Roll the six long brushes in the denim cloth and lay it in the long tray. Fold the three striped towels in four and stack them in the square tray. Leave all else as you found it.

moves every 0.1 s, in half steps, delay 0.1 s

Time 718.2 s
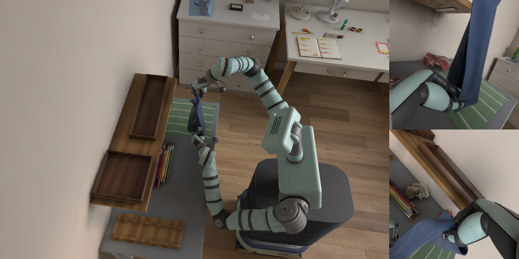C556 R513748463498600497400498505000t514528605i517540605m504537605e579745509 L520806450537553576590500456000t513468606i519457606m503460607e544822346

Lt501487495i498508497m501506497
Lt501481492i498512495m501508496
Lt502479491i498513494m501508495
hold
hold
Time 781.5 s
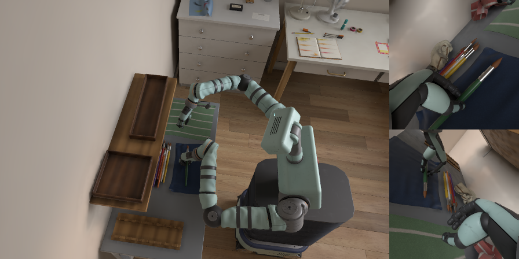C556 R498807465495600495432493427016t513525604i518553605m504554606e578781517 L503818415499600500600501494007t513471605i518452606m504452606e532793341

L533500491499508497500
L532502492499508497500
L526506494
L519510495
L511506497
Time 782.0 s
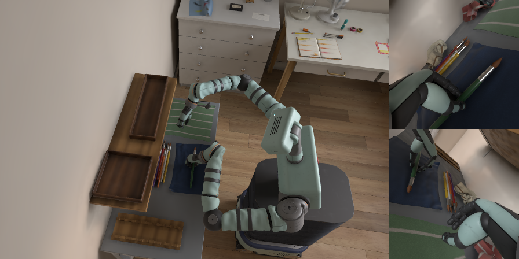C556 R498807465495600495432493427016t513525604i518553605m504554606e578781517 L511821413500600500599500488007t513471605i518452606m504452606e532794337

hold
hold
Lt500492498i499505498m500503499
Lt500497499i500502499m500501499
Lt500501500i500499500m500499500
Lt500501500i500498500m500499500
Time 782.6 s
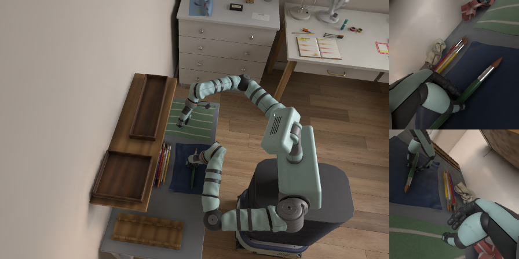C556 R498807465495600495432493427016t513525604i518553605m504554606e578781517 L511821413500600500599500488007t513472605i518452606m504452606e532794337

Lt500502500i500498500m500498500
Lt500502500i500497500m500497500
Lt500505500i500494500m500495500
Lt500502499i500496499m500496499
Lm500498499
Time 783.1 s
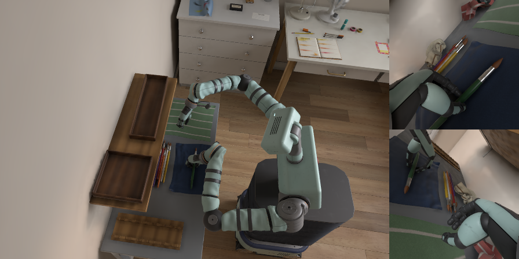C556 R498807465495600495432493427016t513525604i518553605m504554606e578781517 L511821413500600500599500488014t512475605i518448606m504448606e532794337

Lt500499499
Lt500499500i500501500
hold
Lt500499500
L501486498
L499476497
L488472500
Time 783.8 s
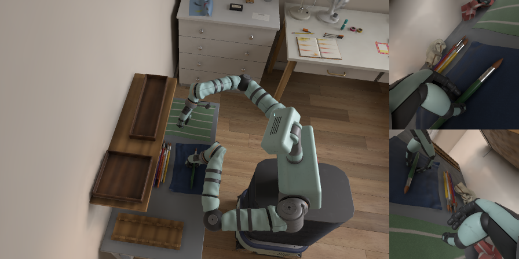C556 R498807465495600495432493427016t513525604i518553605m504554606e578781517 L511820413500600500599500488016t513475605i518447605m504446605e532794338

L472472505501500503500
L458482509
L450492509
L447496509
L447496509
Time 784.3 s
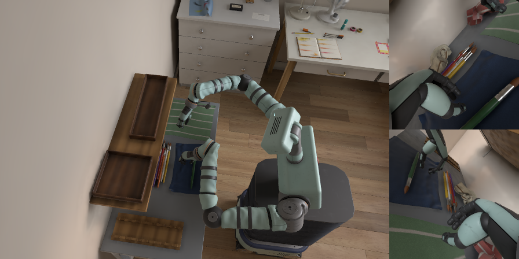C556 R498807465495600495432493427016t513525604i518553605m504554606e578781517 L500816415500600500599500488016t513475605i518447605m504446605e531792341

L447496509501500503500
L447496509
L449498510
L452502508
L463506505501500503500
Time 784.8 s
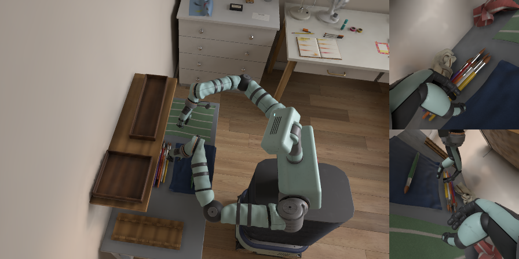C556 R498807465495600495432493427016t513525604i518553605m504554606e578781517 L485816419500600500599500488016t513475605i518447605m504446605e532791348

L474506502
hold
L499498497
hold
hold
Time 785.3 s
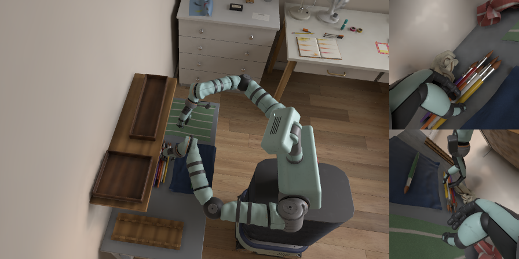C556 R498807465495600495432493427016t513525604i518553605m504554606e578781517 L480817419499600500599501488016t513475605i518447605m504446605e532791349

L501500494
L500504488
L501506487501500498500
L500506488
L501504494
L504502500
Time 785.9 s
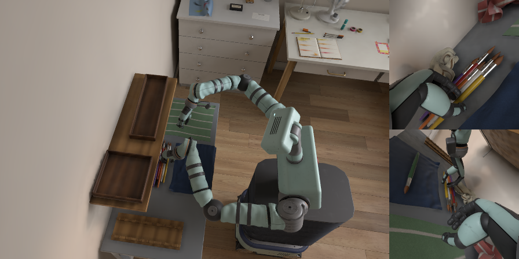C556 R498807465495600495432493427016t513525604i518553605m504554606e578781517 L480819417499600500599501488016t513475605i518447605m504446605e532792347

L507502504
L510502503
L511504504
L511502504
L511502504i499500500
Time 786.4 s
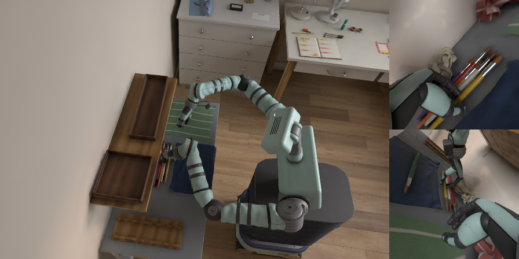C556 R498807465495600495432493427016t513525604i518553605m504554606e578781517 L481820418499600500599501488016t513475605i518447605m504446605e532793347

L514504503499500497500
L512506502m499501500
L511506501
L509504500
hold
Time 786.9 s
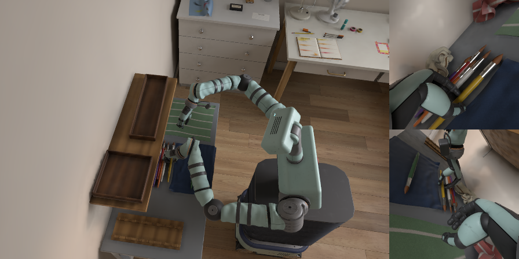C556 R498807465495600495432493427016t513525604i518553605m504554606e578781517 L483822420500600500599500488015t513474604i517446605m503447605e532794348

Lm501500500
L502498497i501500500
Lt501502500
Lt501499500i500503500m500502500
Lt500496500i500505500m500505500
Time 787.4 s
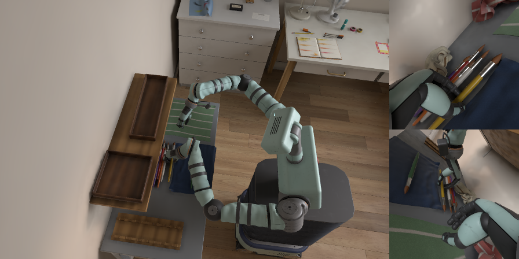C556 R498807465495600495432493427016t513525604i518553605m504554606e578781517 L484822420500600500599500488014t512474604i518447605m504447605e532794348

Lt500497500
Lt500496500i500505500m500505500
Lt501500500i500501500m500501500
Lt500495499i500504499m500502499
Lt501492498i500506498m500503499
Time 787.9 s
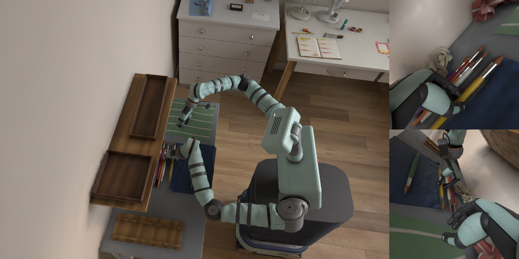C556 R498807465495600495432493427016t513525604i518553605m504554606e578781517 L484822420500600500599500488009t513472605i518451606m504451606e532794348

hold
hold
hold
L501488498
L504480497
L513480493
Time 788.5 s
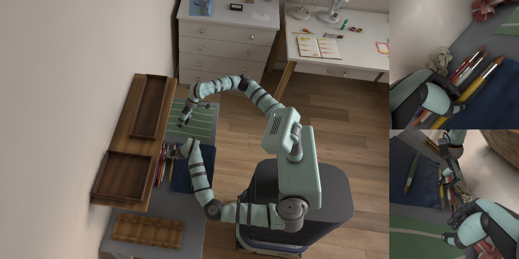C556 R498807465495600495432493427016t513525604i518553605m504554606e578781517 L483821420500600500599499488007t513472605i518452605m503452606e532794348

L524484490500502500500
L531488490
L534492489500502500500
L532496488500502500500
L532496488500502500500
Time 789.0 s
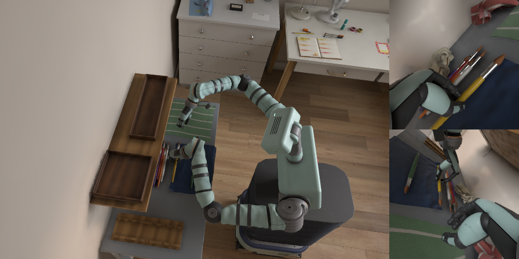C556 R498807465495600495432493427016t513525604i518553605m504554606e578781517 L489818418500600500599500487007t513472605i518452605m503452606e532794345

L533496486
L535498487
L534500489
L532500488
L532502488
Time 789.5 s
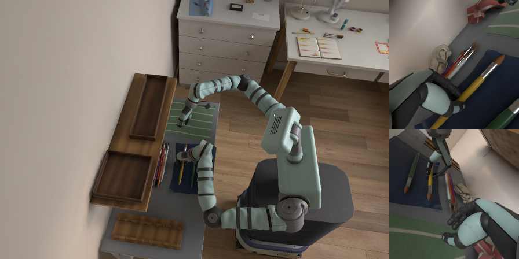C556 R498807465495600495432493427016t513525604i518553605m504554606e578781517 L498818415500600500599500486007t513472605i518452605m503452606e532795340

L532504488
L524506490
L517510494
hold
L505500498
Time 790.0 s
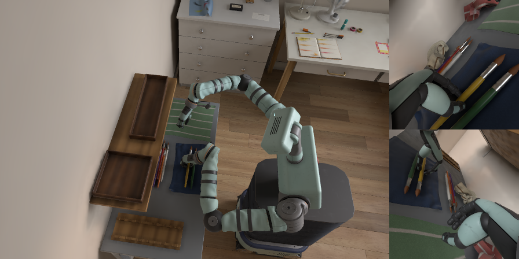C556 R498807465495600495432493427016t513525604i518553605m504554606e578781517 L504821413500600500599500486007t513472605i518452605m503452606e532796337

hold
hold
Lt500494499i499504499m500502499
Lt500498500i500501500m500501500
Lt500501500i500499500m500499500
Lt500501500i500499500m500498500
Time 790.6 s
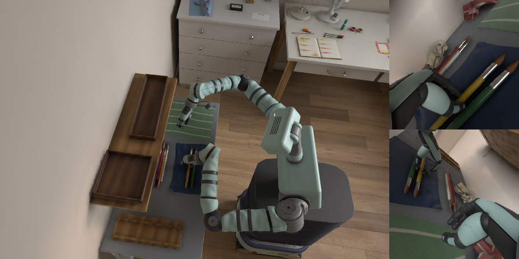C556 R498807465495600495432493427016t513525604i518553605m504554606e578781517 L505821413500600500599500486008t513472605i518452606m503452606e532797337

Lt500502500i500498500m500498500
Lt500502500i500497500m500497500
Lt500503500i500497500m500497500
hold
hold
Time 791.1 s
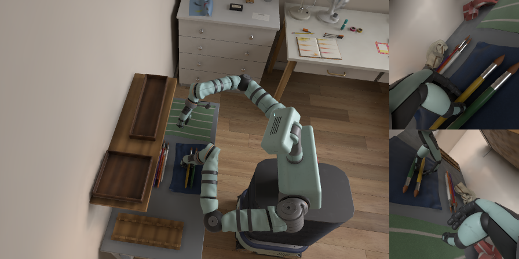C556 R498807465495600495432493427016t513525604i518553605m504554606e578781517 L505821413500600500599500486014t513475605i518449606m503448606e532797337

hold
hold
hold
L502494497
L501486498
L497476498t500499500i500499500m500499500
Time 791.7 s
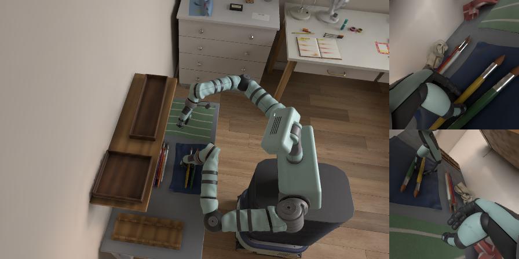C556 R498807465495600495432493427016t513525604i518553605m504554606e578781517 L505821413500600500599500486017t512476605i518447606m503447606e532796337

L479472500
L463476505
L450484507
L443490507502498501500
L442494506
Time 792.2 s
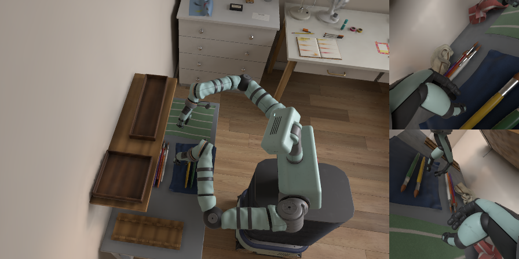C556 R498807465495600495432493427016t513525604i518553605m504554606e578781517 L495816414501600500599499487017t513475605i518447606m503446606e532793340

L443496507
L444498506499498502500
L447500505
L460504503
L474506502
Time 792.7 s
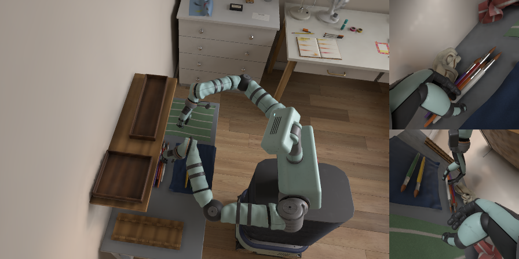C556 R498807465495600495432493427016t513525604i518553605m504554606e578781517 L480816416501600499599499488017t513475605i518446606m503446606e532791346

L487502499
hold
hold
L504498497502500501500
hold
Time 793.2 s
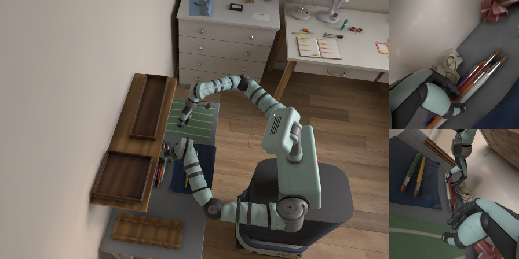C556 R498807465495600495432493427016t513525604i518553605m504554606e578781517 L477817417500600500599500488017t513475605i518446606m503446606e532791348

hold
L502504497
L503510499
L504508500
L505504503
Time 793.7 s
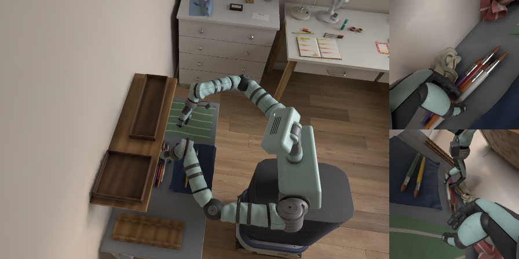C556 R498807465495600495432493427016t513525604i518553605m504554606e578781517 L477819417500600500599500488017t513475605i518446606m503446606e532792348

L507502504m500501499
L509504505
L510504503i499500499
L510502503
L512502502
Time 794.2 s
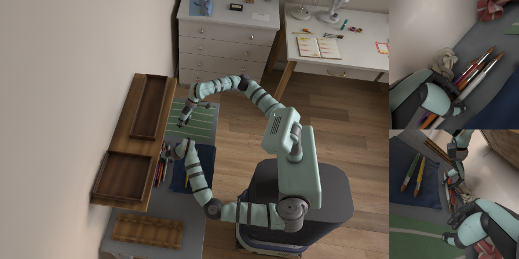C556 R498807465495600495432493427016t513525604i518553605m504554606e578781517 L478820418500600500599500488016t513475605i518446605m503447605e532793349

L512504502
L513504501i500501500m500500501
L512506500
Li501501500
L505504498i501502500
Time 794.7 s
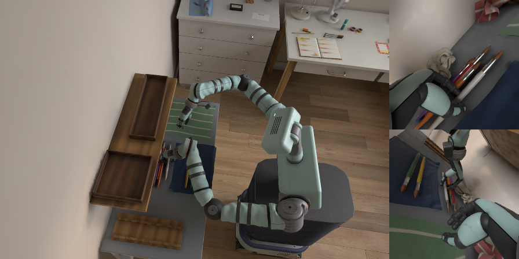C556 R498807465495600495432493427016t513525604i518553605m504554606e578781517 L480821419499600500599501488017t513475605i517446605m503446605e533794349

hold
hold
hold
Lt501499499i500499500
hold
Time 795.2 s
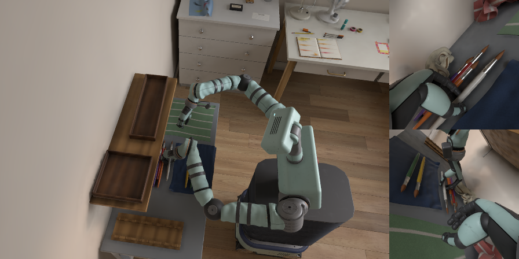C556 R498807465495600495432493427016t513525604i518553605m504554606e578781517 L481822419500600500599500488016t512475605i518447605m503447606e533794349

Lt500494499i500504500m500506499
Lt500496500m500506500
hold
Lt500502500i500505500m500501500
Lt500498499i499501499m500501499
